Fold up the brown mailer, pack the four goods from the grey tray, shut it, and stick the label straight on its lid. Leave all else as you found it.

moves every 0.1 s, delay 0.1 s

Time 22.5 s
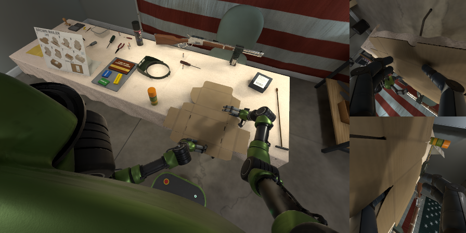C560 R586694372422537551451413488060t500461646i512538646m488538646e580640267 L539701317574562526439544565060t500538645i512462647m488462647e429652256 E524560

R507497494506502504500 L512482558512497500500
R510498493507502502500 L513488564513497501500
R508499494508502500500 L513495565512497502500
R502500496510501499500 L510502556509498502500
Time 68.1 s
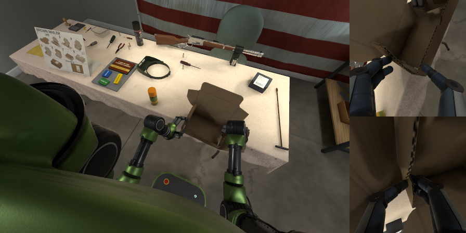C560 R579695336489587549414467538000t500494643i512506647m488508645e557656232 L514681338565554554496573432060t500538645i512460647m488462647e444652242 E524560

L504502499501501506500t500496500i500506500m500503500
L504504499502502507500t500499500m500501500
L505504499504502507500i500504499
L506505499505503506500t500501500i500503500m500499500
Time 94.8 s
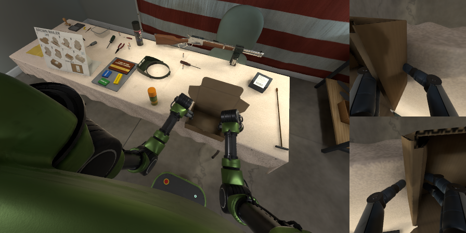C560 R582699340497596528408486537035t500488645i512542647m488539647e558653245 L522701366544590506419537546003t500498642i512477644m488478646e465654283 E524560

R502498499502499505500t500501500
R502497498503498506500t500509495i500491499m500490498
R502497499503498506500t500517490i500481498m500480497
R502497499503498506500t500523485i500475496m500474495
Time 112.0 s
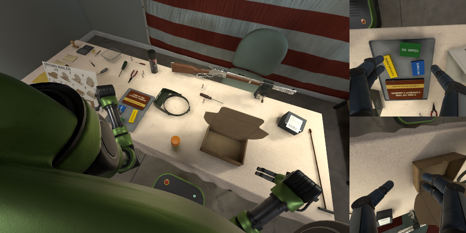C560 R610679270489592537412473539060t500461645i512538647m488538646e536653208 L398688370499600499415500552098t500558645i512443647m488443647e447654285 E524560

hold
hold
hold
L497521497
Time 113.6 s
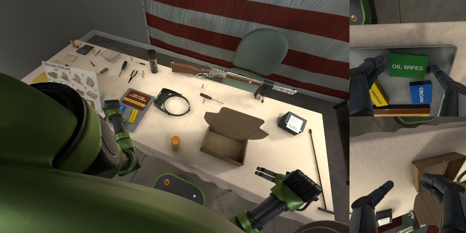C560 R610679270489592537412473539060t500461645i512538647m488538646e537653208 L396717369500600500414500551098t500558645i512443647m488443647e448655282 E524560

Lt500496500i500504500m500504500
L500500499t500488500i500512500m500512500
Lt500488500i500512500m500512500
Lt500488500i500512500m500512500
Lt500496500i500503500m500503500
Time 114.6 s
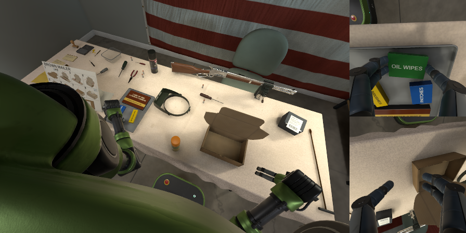C560 R610679270489592537412473539060t500461645i512538647m488538646e537653208 L396717369500600500414500551073t500544645i512454646m488454646e448655282 E524560

hold
L499496499
L497486499500499501500
L497474499500498502500t500471495i500525497m500525497
L507466498499499503500
L522463497498502502500
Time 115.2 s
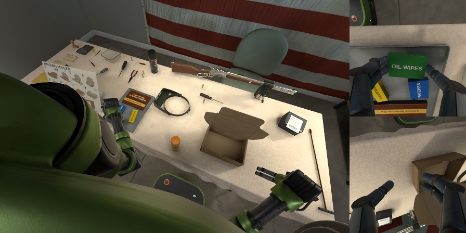C560 R610679270489592537412473539060t500461645i512538647m488538646e537653208 L395712369499600500414499550072t500544645i512454646m488454646e448655282 E524560

L543463495496506501500
L560464493495509500500
L576466491494512499500
L587469488493515498500
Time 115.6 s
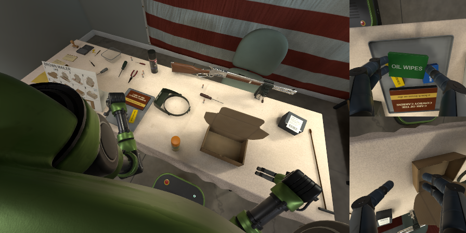C560 R610679270489592537412474539060t500461645i512538647m488538646e537653208 L410699367497600496417500556072t500544645i512454646m488454646e451655279 E524560

L594471486493518497500
L599474483493520497500
L602477481494522497500
L603480479494524497500
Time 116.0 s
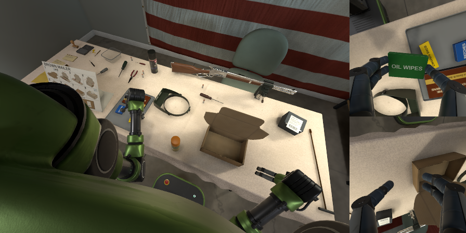C560 R610679270489592537412473539060t500461645i512538647m488538646e537653208 L442690363497599489431506572072t500544645i512454646m488454646e455656273 E524560

L603483477495525496500
L603485475496526496500
L603488473497526497500
L602490471498526497500
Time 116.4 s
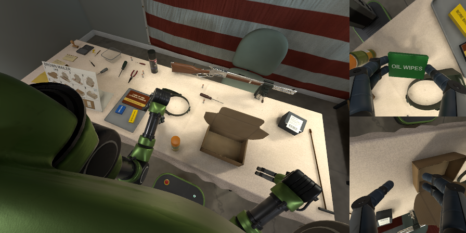C560 R610679270489592537412473539060t500461645i512538647m488538646e537653208 L477684355495599485455511589072t500544645i512454646m488454646e456656272 E524560

L602493469499526497500
L601496467500525496500
L601499464501525496500
L600502463502524496500
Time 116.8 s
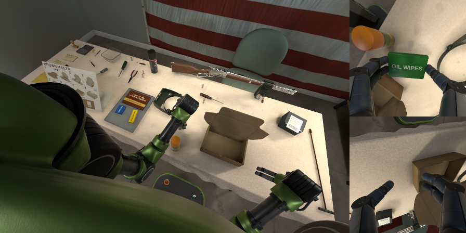C560 R610679270489592537412473539060t500461645i512538647m488538646e536653208 L512682345493599487484512598072t500544645i512454646m488454646e462656276 E524560

L599504461503523496500
L598507461503521495500
L596509460504520495500
L593512460504518494500
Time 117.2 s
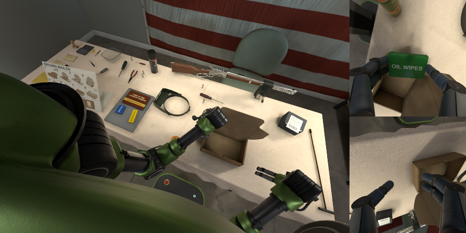C560 R610679270489592537412473539060t500461645i512538647m488538646e536653208 L546683332493599492511508599072t500544645i512454646m488454646e474653279 E524560

L588515461504517494500
L583518462503515494500
L575521466503513494500
L566525470503511494500
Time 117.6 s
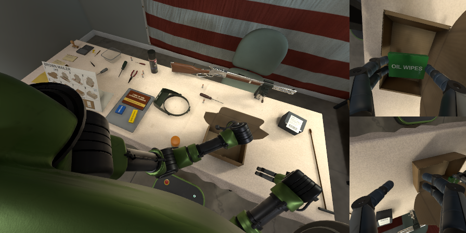C560 R610679270489592537412473539060t500461645i512538647m488538646e536653208 L576689319497600498531503595072t500544645i512454646m488454646e489649278 E524560

L554529476502509495500
L542532481501507496500
L528536487501505497500
L514539493500503499500
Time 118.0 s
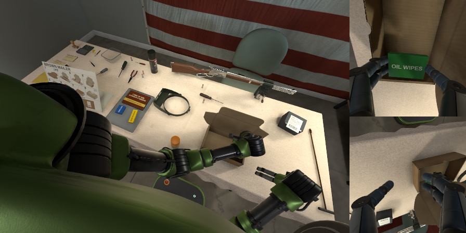C560 R610679270489592537412473539060t500461645i512538647m488538646e536653208 L594699311501600500540499591072t500544645i512454646m488454646e500643277 E524560

L501541500500501501500
L492539504499499502500
L489532505
L491523503500498500500
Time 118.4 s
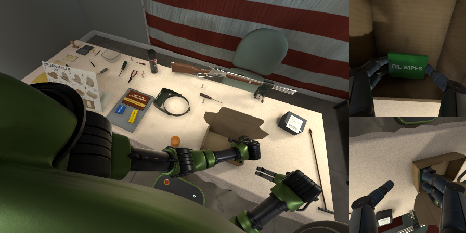C560 R610679270489592537412473539060t500461645i512538647m488538646e536653208 L595713311499600500541500591072t500544645i512454646m488454646e505641277 E524560

L496512501
L500504499
hold
hold
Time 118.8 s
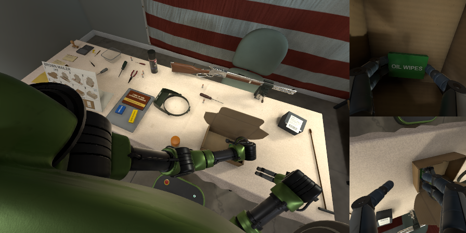C560 R610679270489592537412473539060t500461645i512538647m488538646e536653208 L594717311500600500540500592072t500544645i512454646m488454646e505641278 E524560

Lt500472495
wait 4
L498498500
hold
hold
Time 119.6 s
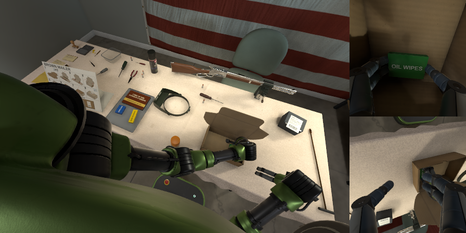C560 R610679270489592537412473539060t500461645i512538647m488538646e536653208 L594717311500600500540500592072t500544645i512454646m488454646e505641278 E524560

hold
L499502499500501499500t500479497i500519498m500519498
L499504499t500493500i500506500m500506500
L498501499t500501500i500499500m500499500
L498495499500500500500t500502500i500498500m500498500
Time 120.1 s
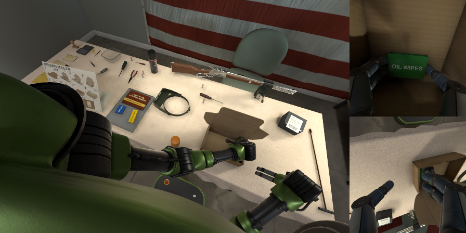C560 R610679270489592537412473539060t500461645i512538647m488538646e536653208 L594717311500600500541500591074t500546645i512454646m488454646e505641278 E524560

L499482499t500502500i500496500m500497500
L500468500501499501500t500503500i500496500m500496500
L500458500t500510500i500492500m500491500
L499454499501499501500t500508500i500495500m500494500
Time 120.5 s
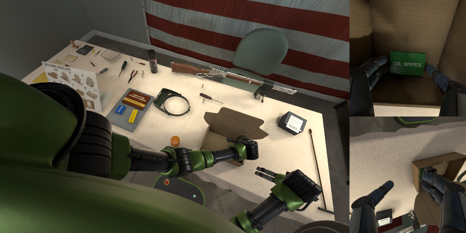C560 R610679270489592537412473539060t500461645i512538647m488538646e536653208 L594711311500600500540500592082t500549645i512450646m488450646e503642277 E524560

L499455499t500505500m500497500
L499459499
L499469500
L499479500500500500500
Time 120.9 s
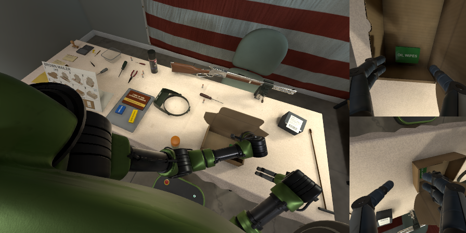C560 R610679270489592537412473539060t500461645i512538647m488538646e536653208 L594696311499600501540499592093t500555645i512446646m488445646e503642277 E524560

L498488500
hold
hold
hold
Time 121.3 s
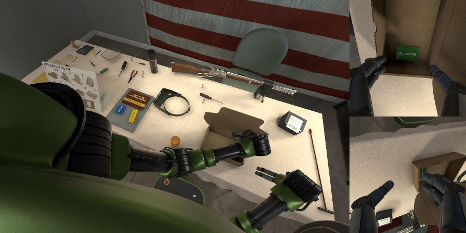C560 R610679270489592537412473539060t500461645i512538647m488538646e536653208 L594692311499600501540499592093t500555645i512446646m488445646e503642277 E524560

L474497510500494503500t500494500i500505500m500505500
L448494521500489506500t500486500i500512500m500512500
L428492529500484508500i500512500m500512500
L423490531500482508500t500487500i500512500m500512500
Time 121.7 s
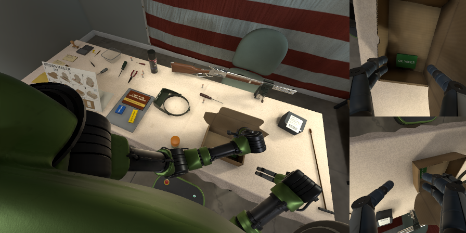C560 R610679270488592537412473539060t500461645i512538647m488538646e536653208 L583691316495600501532501595077t500547645i512453646m488452646e498644278 E524560

L420490533499480508500t500494500i500511500m500511500
L417490534499478507500t500495500i500505500m500505500
L413491536498476507500t500496500i500505500m500505500
L410491537498474506500t500493500i500504500m500504500
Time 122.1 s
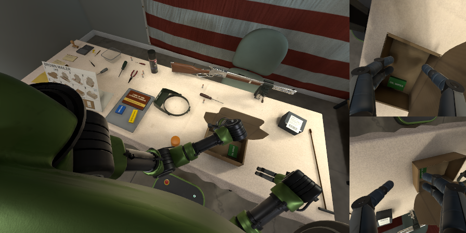C560 R610679270489592537412473539060t500461645i512538647m488538646e536653208 L557688327488599498509503600058t500538645i512463646m488463647e486650279 E524560

L407492538498473506500t500498500i500502500m500503500
L405493537499471505500t500494499i500505499m500505499
L405495537500470504500t500502500i500499500m500500501
L406497536500469503500i500499500m500499500
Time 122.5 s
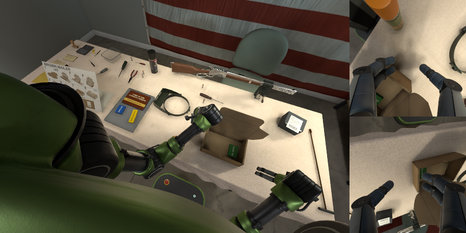C560 R610679270489592537412473539060t500461645i512538647m488538646e536653208 L525685340484598490476506597048t500533645i512467646m488467646e473654279 E524560

L407499535501469503500t500503501
L408501533502469502500
L410504532503469502500
L412505530504470502500
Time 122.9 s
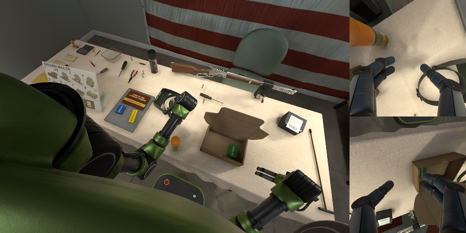C560 R610679270489592537412473539060t500461645i512538647m488538646e536653208 L494685352487598486443504582053t500536645i512465646m488465646e464655279 E524560

L416507529505472501500
L419508527506474501500
L423510525506476500500
L428511523507478500500
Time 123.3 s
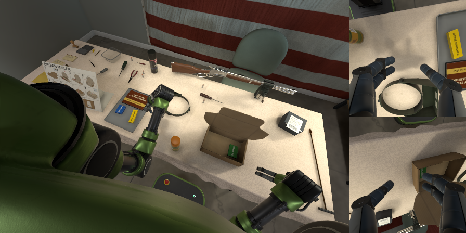C560 R610679270489592537412473539060t500461645i512538647m488538646e536653208 L466688362492599487419501558053t500535646i512465646m488465646e459655280 E524560

L433512521507480500500
L438513520507482499500
L443513518506484499500
L448513516506486499500
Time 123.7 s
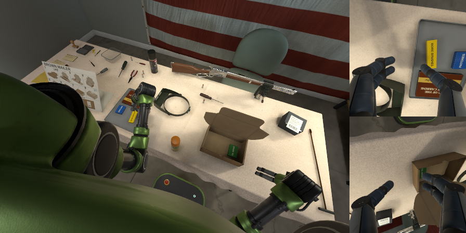C560 R610679270489592537412473539060t500461645i512538647m488538646e537653208 L443692370496600492407499538053t500535646i512465646m488465646e456655283 E524560

L454513515506488499500
L460512513506489498500
L470509509504492498500
L480505505503495499500
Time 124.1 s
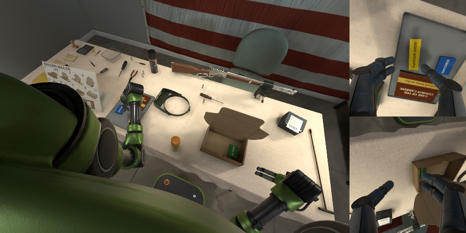C560 R610679270489592537412473539060t500461645i512538647m488538646e537653208 L428697375499600498403500524053t500535646i512465646m488465646e453654287 E524560

L490503502
hold
hold
hold
hold
